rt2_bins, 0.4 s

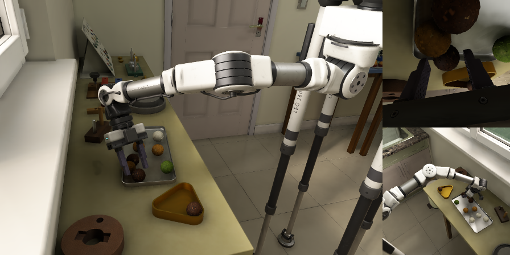R 739 -294 842, 1 55 -84, -100 3 1, 49. Camera 1079 306 1352, -59 -65 -48, -76 65 6

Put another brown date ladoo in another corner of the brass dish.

0 128 128 120 128 128 128 156
